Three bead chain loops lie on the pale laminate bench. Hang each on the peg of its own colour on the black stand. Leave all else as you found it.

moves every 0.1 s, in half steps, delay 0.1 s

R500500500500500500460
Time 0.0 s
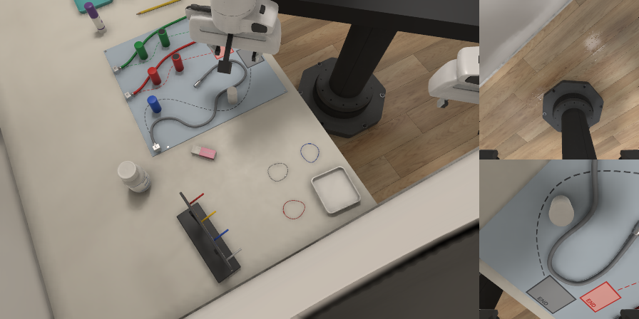C569 R491654370500600500402500522080e522530456 L616655332500600500402500522080e680538406

R505494494497496500460
R511484486490492500460
R521474476484488501500
R530466467480482500460
R533462463477480500472
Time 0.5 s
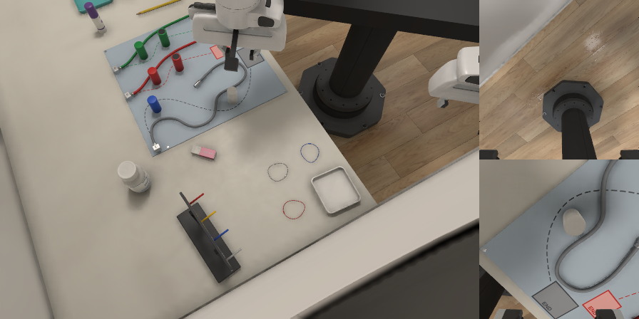C569 R496649365501599489401502512030e524529459 L616655332500600500402500522080e680538406

R531460463474480501500
R533460463476480499500
R533460463476480499500
R533460463474480501500
R532460464476480502500
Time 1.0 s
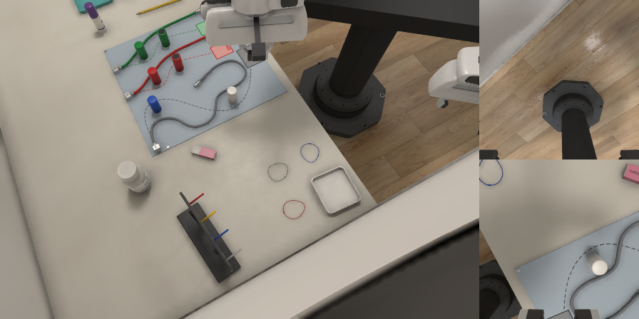C569 R505638354505594466400502492020e528527463 L616655332500600500402500522080e680538406

R530464467480482500500
R522474474484486501500
R512484484490492500500
hold
hold
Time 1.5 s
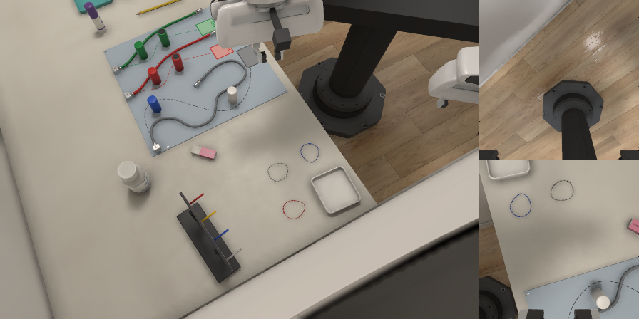C569 R510631348509589456402500480020e529527464 L616655332500600500402500522080e680538406

R500502500
hold
R502502497
R512512491503496502500
R522526484508492503500
R535544471514488505500
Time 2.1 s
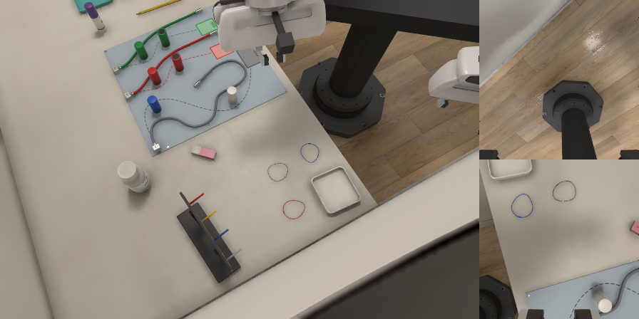C569 R512635347509591459403499478020e529528460 L616655332500600500402500522080e680538406

R546556462517484508500
R555564457518482509500
R558566453518482509500
R558568453520482507500
R557568455520480507500
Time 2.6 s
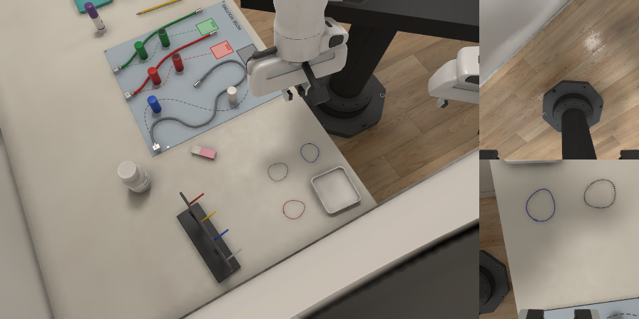C569 R527652335507597478408498462020e528536440 L616655332500600500402500522080e680538406

R557566455518480509500
R557566455518482509500
R549568462517482508500
R536566472515484506500
R521556486512488504500
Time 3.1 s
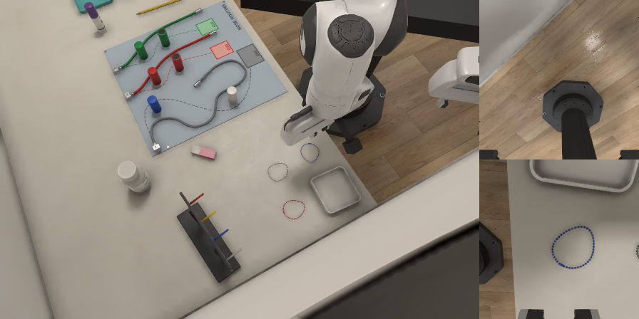C569 R540671324501600496416499446020e533551421 L616655332500600500402500522080e680538406

R508538493508492503500
R501518498
hold
hold
hold
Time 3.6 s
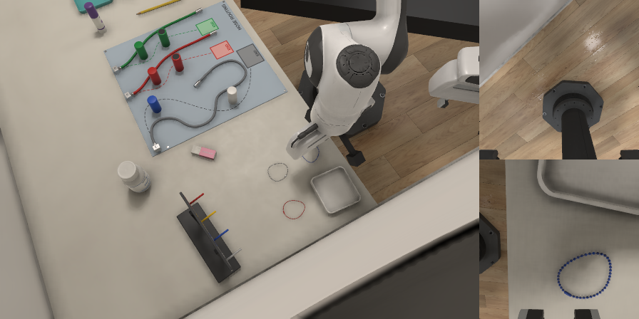C569 R541676323500600500418500443020e533555417 L616655332500600500402500522080e680538406

R500514500
R501530498
R500542500
R500538500
R500526500
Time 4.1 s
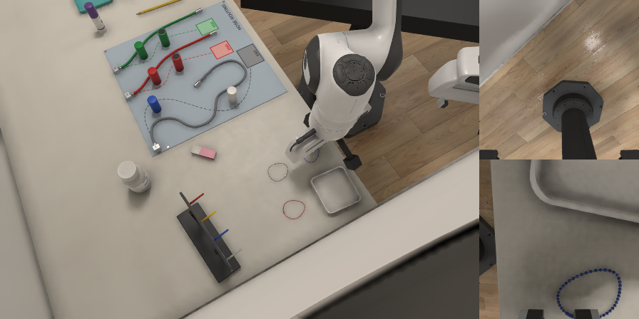C569 R541684323500600500418500443020e533559414 L616655332500600500402500522080e680538406

R500512500
hold
R500500500
hold
hold
R500500500500500500486
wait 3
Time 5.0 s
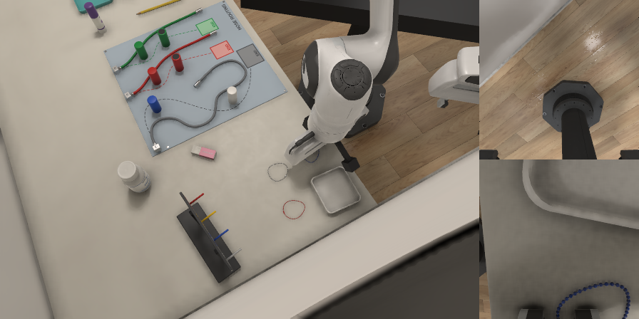C569 R541685323500600500418500443020e534560414 L616655332500600500402500522080e680538406

hold
hold
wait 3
R498490499
R497478498497500500500
R493456492494502501500
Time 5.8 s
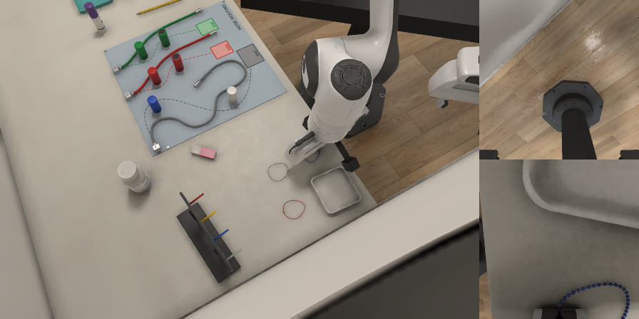C569 R541684323500600500418500443002e533559415 L616655332500600500402500522080e680538406

R488438489490502500500
R477422478487502500500
R466420469484502501500
R454434455482502501500
R442450444482502501500
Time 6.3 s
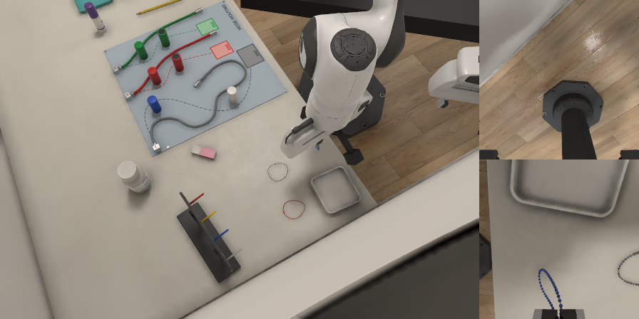C569 R535665317499599487417492445002e531550421 L616655332500600500402500522080e680538406

R433466432482502501500
R428478426482504501500
R427484425482504501500
R427486425482502501500
R428484426480502500500
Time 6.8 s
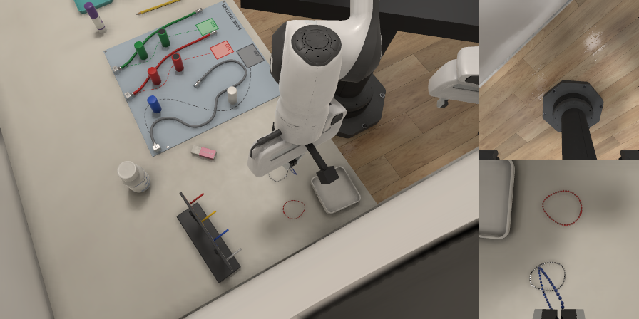C569 R516657298498596471416482449002e524558415 L616655332500600500402500522080e680538406

R430486427480502500500
R433488429480502503500
R436490432482502501500
R447494440484502501500
R455498451486502502500
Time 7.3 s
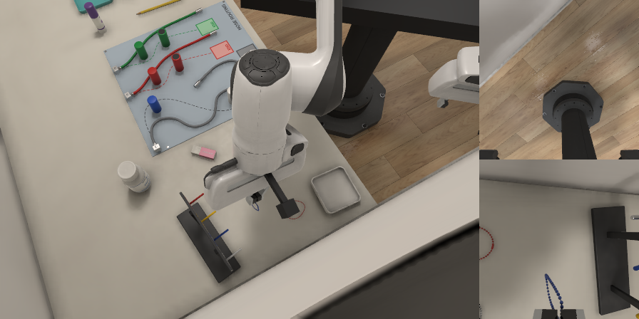C569 R497653278496590456415474454002e516572408 L616655332500600500402500522080e680538406

R472500464489502502500
R481500478493502500500
hold
R500500497497500500500
hold
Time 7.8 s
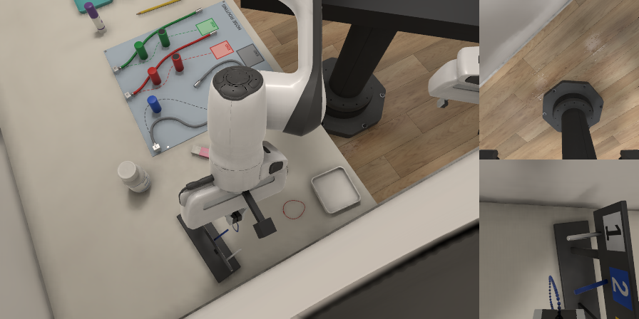C569 R491653271495587450415471457002e514578406 L616655332500600500402500522080e680538406

hold
hold
hold
hold
hold
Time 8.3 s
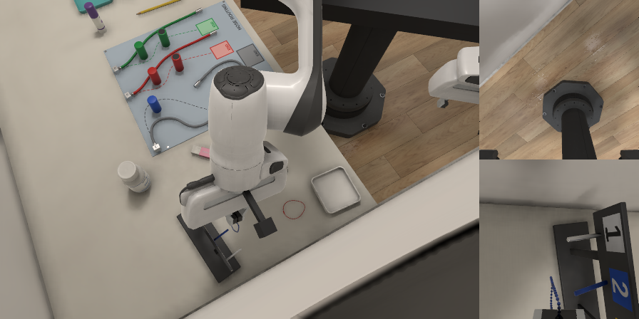C569 R491653271495586450415470457002e514578406 L616655332500600500402500522080e680538406

hold
hold
hold
R490500493
R481502486
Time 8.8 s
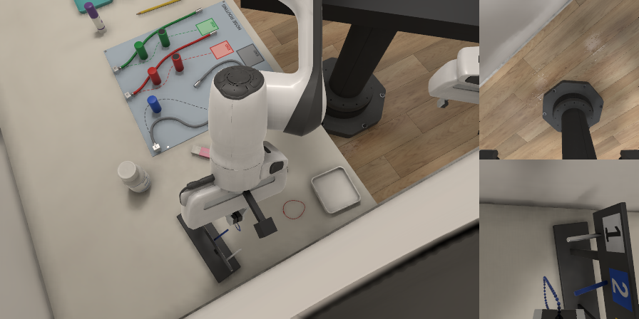C569 R491653271495586450415470457002e514578406 L616655332500600500402500522080e680538406

R473504482
R476504482
R481506486
R487512490
hold
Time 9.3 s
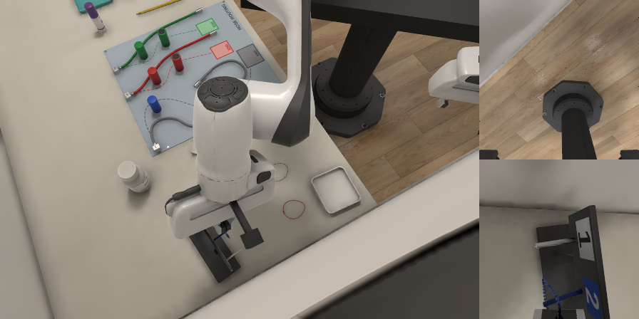C569 R485654267495587450415470457002e512587403 L616655332500600500402500522080e680538406

R498502499
hold
hold
hold
hold
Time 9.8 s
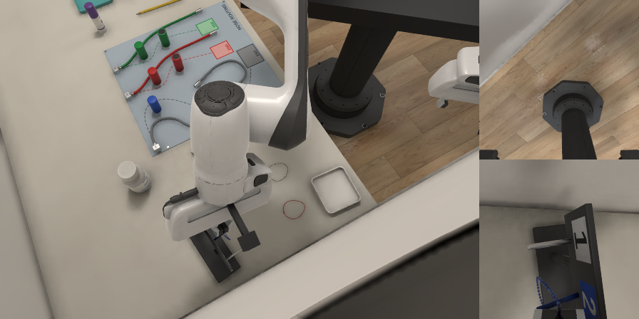C569 R485655266495586450415470457002e512587403 L616655332500600500402500522080e680538406

hold
hold
hold
R500500500500500500507
hold
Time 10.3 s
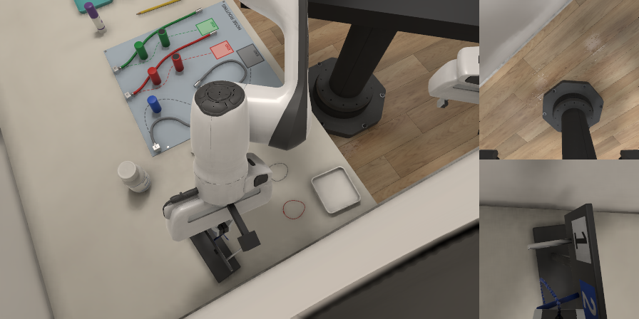C569 R485655266495586450415470457002e512587403 L616655332500600500402500522080e680538406

hold
hold
hold
hold
hold
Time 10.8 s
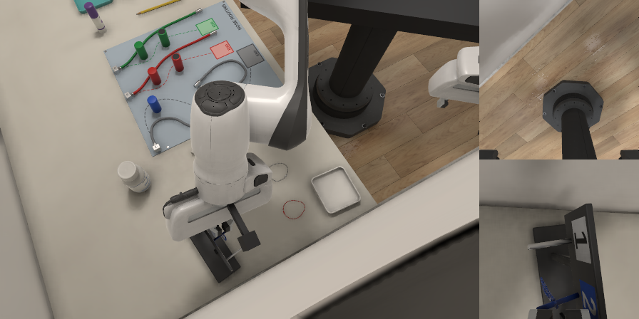C569 R485655266495586450415470457008e512587403 L616655332500600500402500522080e680538406

hold
hold
hold
hold
hold
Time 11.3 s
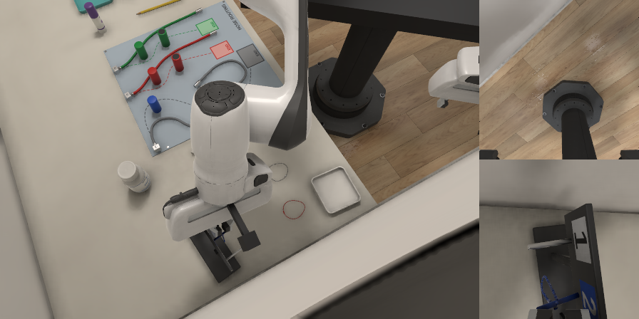C569 R485655266495586450415470457008e512587403 L616655332500600500402500522080e680538406

hold
hold
hold
hold
hold
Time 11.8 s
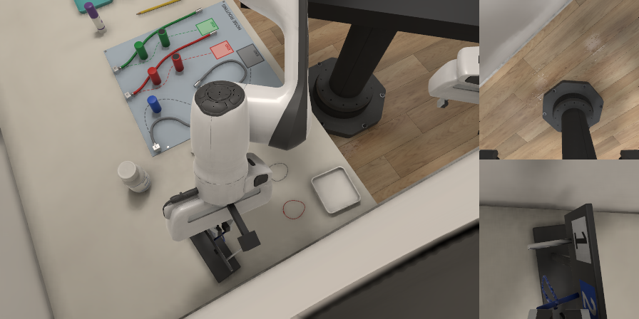C569 R485655266495586450415470457008e512587403 L616655332500600500402500522080e680538406

hold
hold
hold
hold
hold
R505486506
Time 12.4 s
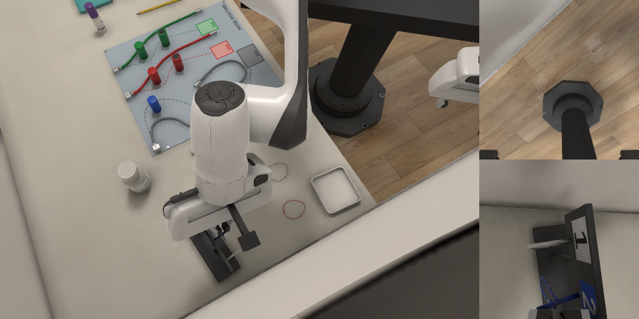C569 R485655266495586450415470457008e512587403 L616655332500600500402500522080e680538406

R512474517
R527470533506500499500
R543484550514498498500
R554496561520496500500
R559506567523496500500
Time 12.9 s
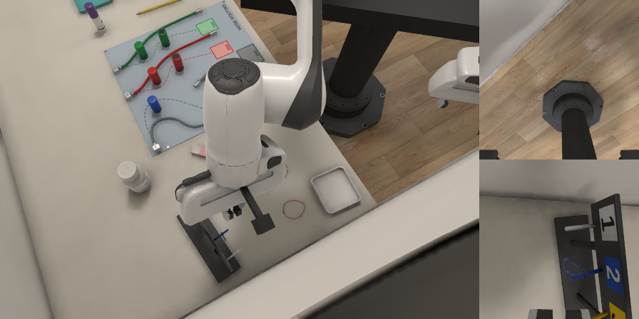C569 R493650277496590457415474454008e515571409 L616655332500600500402500522080e680538406

R561524571524498498500
R559536572527498498500e530462517
R557544571527496498500e529474512
R558546569526496499500
R557548571526496499500
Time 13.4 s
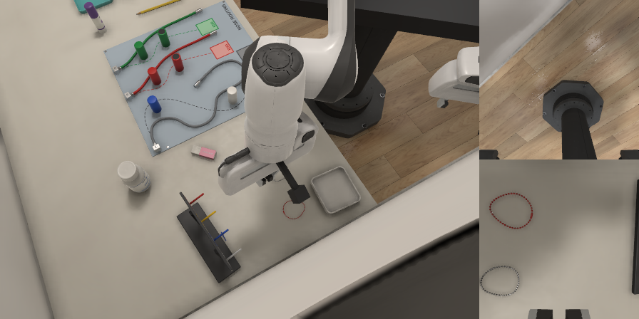C569 R510659296498597477416486447008e522560414 L616655332500600500402500522080e680538406

R554548568526496499500
R547554561524496498500
R537556548521498498500
R523552530518498499500
R509538512513498500500
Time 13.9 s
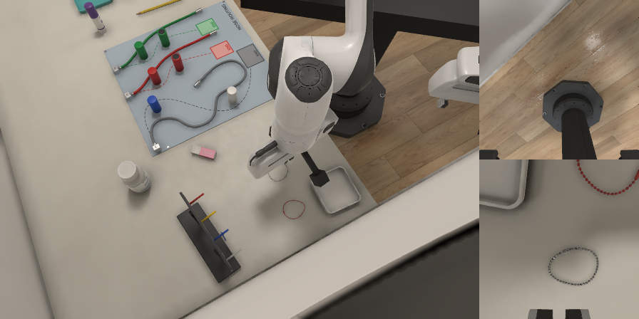C569 R521673311500600497418498443008e526561413 L616655332500600500402500522080e680538406

R502520501
hold
hold
hold
R500516500500500500512
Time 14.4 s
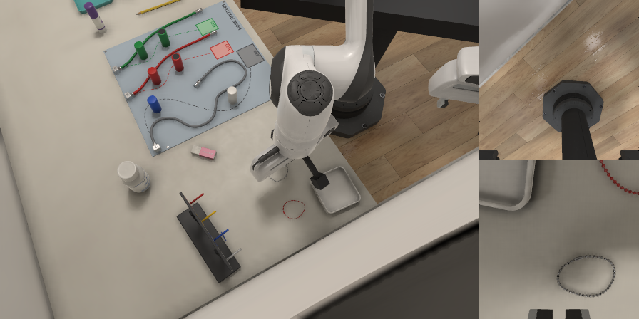C569 R521676311500600500418500443008e526563412 L616655332500600500402500522080e680538406

R500532500
R500542500
R501538498
R501526498
R500512500
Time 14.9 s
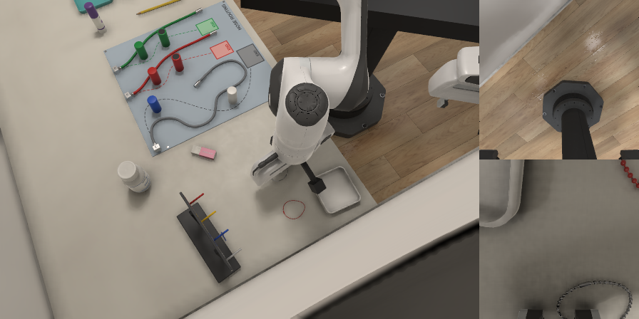C569 R521685311500600500418500443020e526568409 L616655332500600500402500522080e680538406

hold
R500500500
hold
hold
R500500500500500500486
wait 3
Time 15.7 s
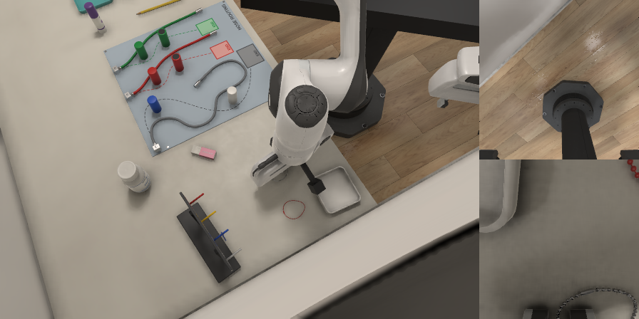C569 R521685311500600500418500443003e526568409 L616655332500600500402500522080e680538406

R500500500500500500497
hold
R500500500500500500506
hold
hold
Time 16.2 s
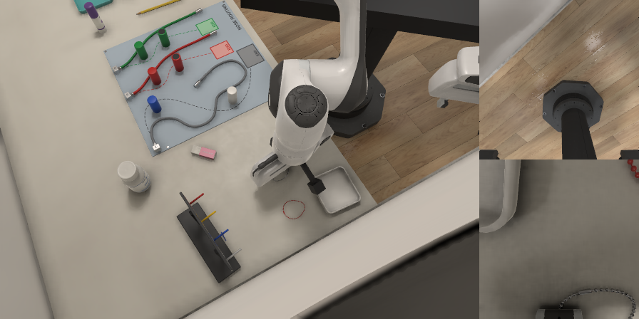C569 R521685311500600500418500443003e526568409 L616655332500600500402500522080e680538406

hold
R500500500500500500497
hold
hold
R500500500500500500509
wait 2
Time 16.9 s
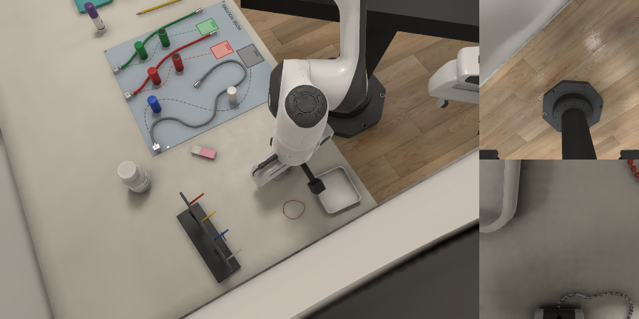C569 R521685311500600500418500443000e526568409 L616655332500600500402500522080e680538406

hold
hold
hold
hold
hold
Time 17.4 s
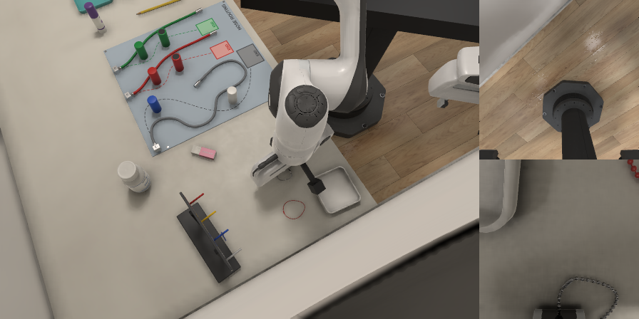C569 R521685311500600500418500443002e526568409 L616655332500600500402500522080e680538406

hold
hold
R498490499
R497478498497502500500
R493458492491504498500
R488444489487504498500
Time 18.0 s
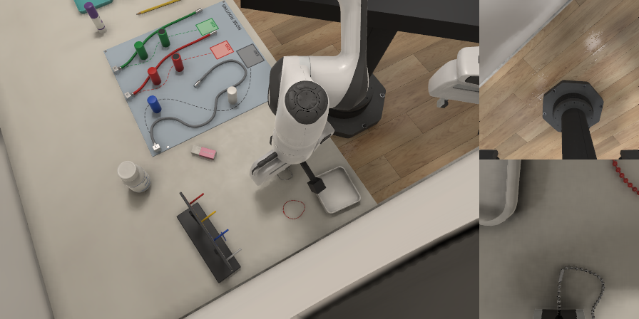C569 R521680310500600497417498444002e525565410 L616655332500600500402500522080e680538406

R480430480481504498500
R479424469476506499500
R475430454474508498500
R471442438474508498500
R469458421473508499500
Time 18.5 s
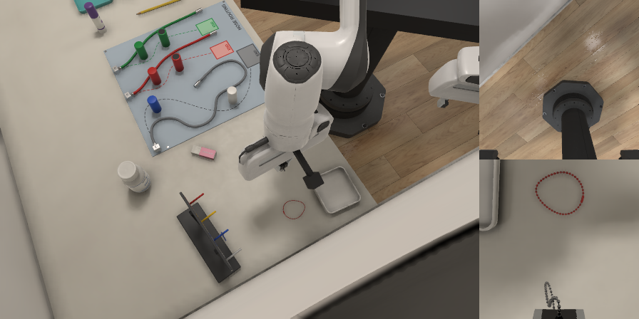C569 R514661299501597475414488451002e523559415 L616655332500600500402500522080e680538406

R471470413473506499500
R470478410473506499500
R465482411471508498500
R467486415474508498500
R465490423476506499500
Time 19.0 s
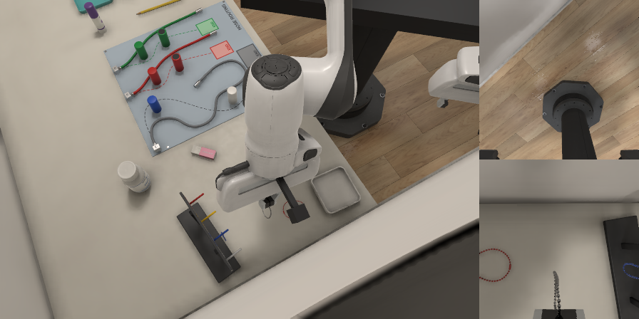C569 R505655275499588452411478461002e519572407 L616655332500600500402500522080e680538406

R467492435477504500500
R469496449480504500500
R477500465486504499500
R486502479491502498500
R496500489
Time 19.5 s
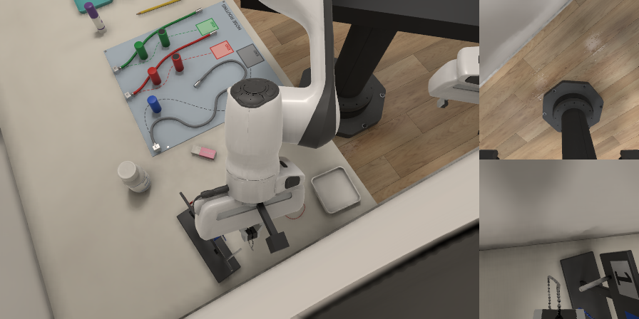C569 R498653262498580440409473468002e516586403 L616655332500600500402500522080e680538406

R500500497497500500500
hold
hold
hold
hold
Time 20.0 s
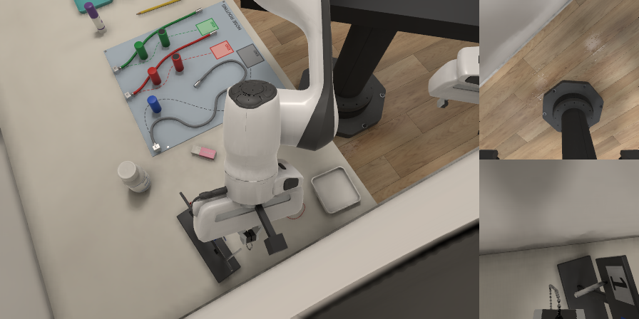C569 R498653262498579439409473468002e516586403 L616655332500600500402500522080e680538406

hold
hold
hold
hold
R490502493
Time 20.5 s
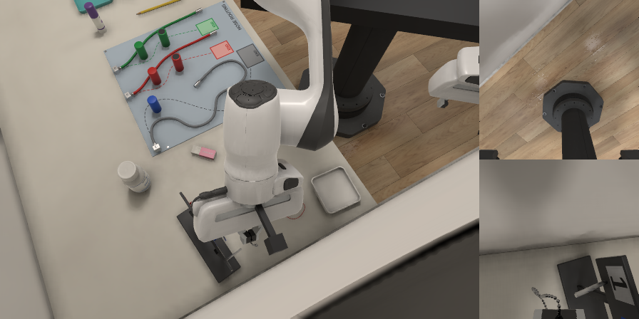C569 R498653262498579439409473468002e516586403 L616655332500600500402500522080e680538406

R481502486
R473502482
R475500484
R480504487
R487510490
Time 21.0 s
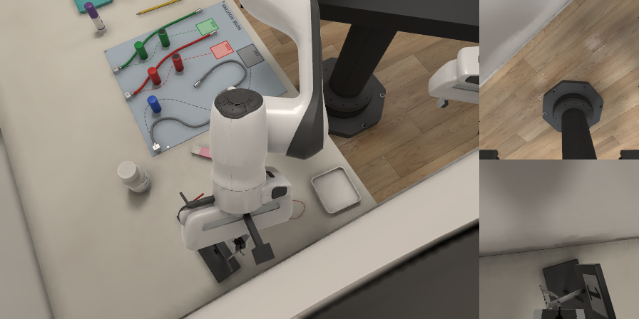C569 R492654258498580439409473468002e514596401 L616655332500600500402500522080e680538406

R495508494
hold
hold
hold
R500500500
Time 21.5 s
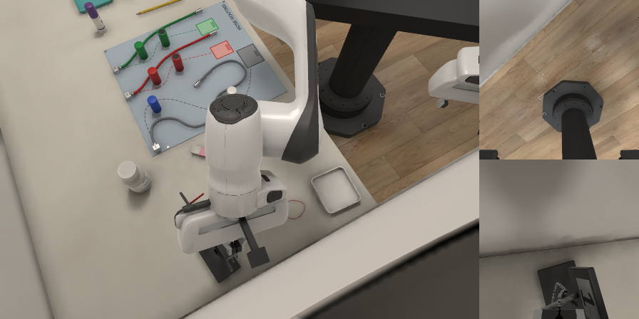C569 R491655257498579439409473468002e514599401 L616655332500600500402500522080e680538406

hold
hold
hold
R500500500500500500508
hold
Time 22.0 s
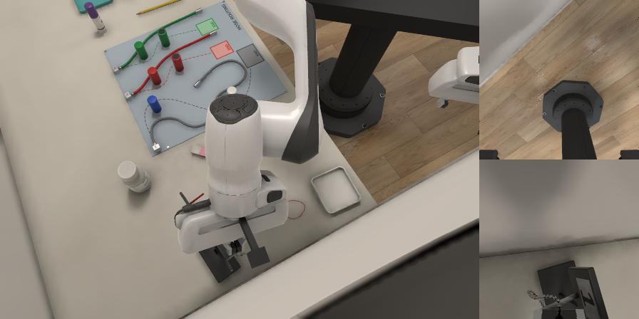C569 R491655257498579439409473468002e514598401 L616655332500600500402500522080e680538406

hold
hold
hold
hold
hold
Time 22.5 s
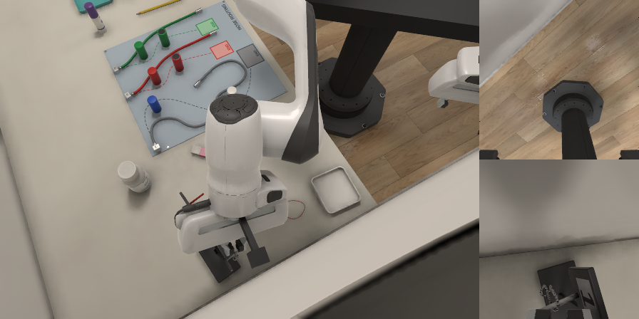C569 R491655257498579439409473468010e514598401 L616655332500600500402500522080e680538406

hold
hold
hold
hold
hold
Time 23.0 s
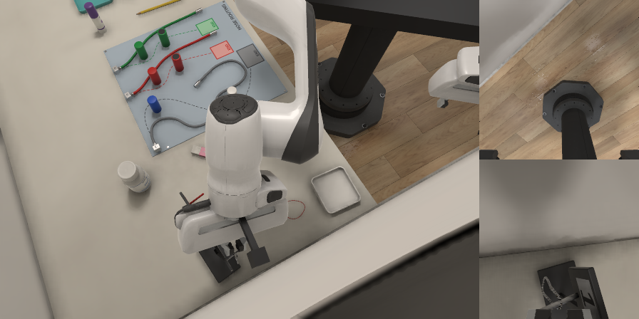C569 R491655257498579439409473468010e514599401 L616655332500600500402500522080e680538406

hold
hold
R504486508
R513472520502500501500
R530468540510498500500
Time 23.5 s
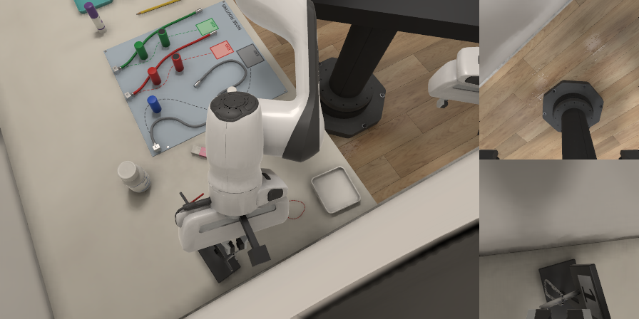C569 R492652259497579439409473468010e514592402 L616655332500600500402500522080e680538406

R548484559522494501500
R559502567529492502500
R567516568534492501500
R571536559536490502500
R577548548536490502500
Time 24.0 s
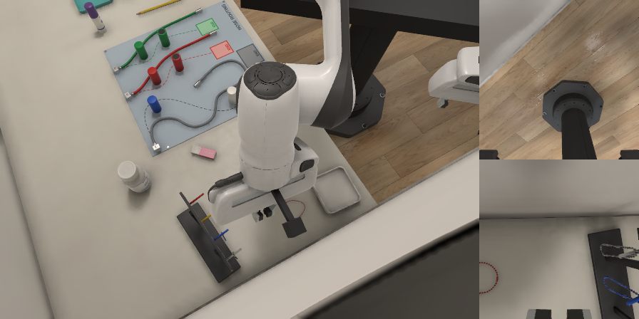C569 R509653276500592460412481456010e520572407 L616655332500600500402500522080e680538406

R581558542539490502500
R577560538538490503500
R569564532534492501500
R557566528532492501500
R534556518524494501500
